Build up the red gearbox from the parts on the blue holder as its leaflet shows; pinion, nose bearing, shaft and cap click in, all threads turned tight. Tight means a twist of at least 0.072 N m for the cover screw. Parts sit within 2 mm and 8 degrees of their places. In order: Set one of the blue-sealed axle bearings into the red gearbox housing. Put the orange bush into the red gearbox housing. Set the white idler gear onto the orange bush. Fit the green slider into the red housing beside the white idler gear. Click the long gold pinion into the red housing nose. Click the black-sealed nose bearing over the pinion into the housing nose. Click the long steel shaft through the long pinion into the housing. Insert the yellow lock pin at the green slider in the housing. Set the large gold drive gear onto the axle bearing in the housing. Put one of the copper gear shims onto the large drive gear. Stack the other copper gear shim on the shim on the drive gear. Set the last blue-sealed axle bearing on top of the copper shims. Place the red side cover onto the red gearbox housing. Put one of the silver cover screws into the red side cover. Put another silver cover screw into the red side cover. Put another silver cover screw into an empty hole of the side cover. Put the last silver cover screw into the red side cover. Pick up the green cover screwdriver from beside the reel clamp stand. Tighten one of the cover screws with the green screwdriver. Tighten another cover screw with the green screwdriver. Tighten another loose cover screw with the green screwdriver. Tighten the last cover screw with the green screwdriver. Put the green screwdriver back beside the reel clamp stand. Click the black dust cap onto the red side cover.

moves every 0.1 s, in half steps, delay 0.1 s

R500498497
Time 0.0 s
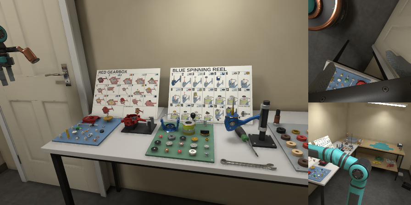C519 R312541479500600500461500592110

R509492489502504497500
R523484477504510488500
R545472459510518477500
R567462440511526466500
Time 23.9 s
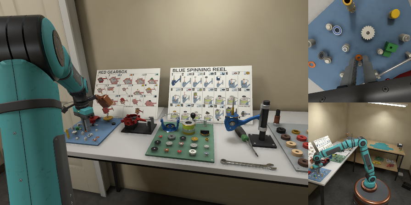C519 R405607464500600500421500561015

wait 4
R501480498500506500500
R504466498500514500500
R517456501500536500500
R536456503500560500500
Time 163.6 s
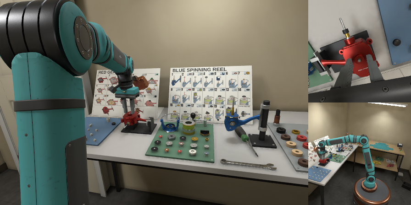C519 R461586465500600500409500540030

R396486444500552500500
R381508435500550500492
R375526433500550500500
R372534430500550500500
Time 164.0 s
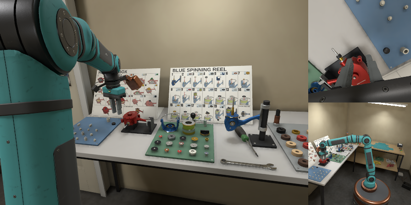C519 R445584457500600500423500564022

R372538430500548500495
R372540430500544500500
R375542433502544501500
R384546437499544502500
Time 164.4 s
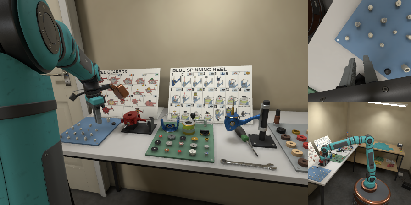C519 R424591447501600500442500582017

R411548451499542502500
R443546466499536502500
R471532482502526501500
hold
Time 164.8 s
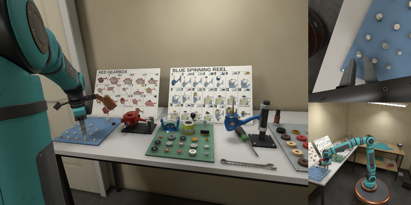C519 R410599440501600500462500592017

hold
hold
R501498498
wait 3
R501504498
R503510500
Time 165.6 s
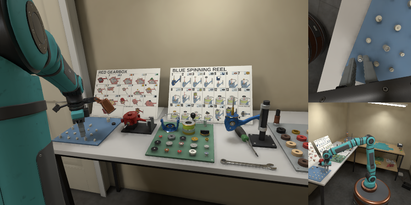C519 R410600439500600500466500594017

R503516500
R501516498
R501512498
R501508498
